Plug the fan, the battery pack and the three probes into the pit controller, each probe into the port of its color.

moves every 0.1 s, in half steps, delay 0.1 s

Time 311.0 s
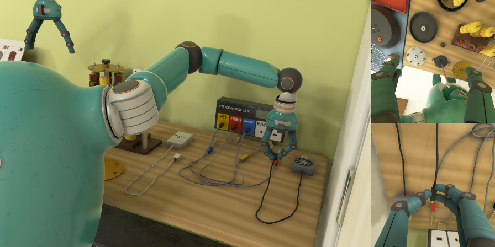C521 R574610492501600505404500527005t500489644i512512646m488511646e505545508 L393547538500600501598500481126t500575645i512426647m488426647e327519519

R458480591499500499500
R466482588
R483488571
R496494552
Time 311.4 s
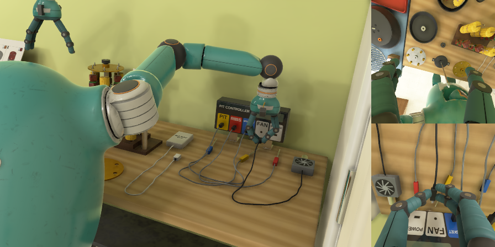C521 R566606511502600504404501526005t500489644i512512646m488511646e492545513 L393547538500600501598500481126t500575645i512426647m488426647e327519519

R502500527
hold
R500500500
hold
hold
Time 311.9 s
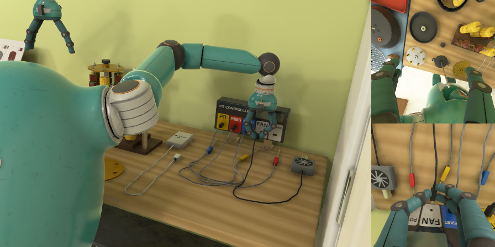C521 R566605516502600504404501527005t500489644i512512646m488511646e491545513 L393547538500600501598500481126t500575645i512426647m488426647e327519519

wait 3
R506500511500498500500
R510500521500496500500
R511502523
R510502518
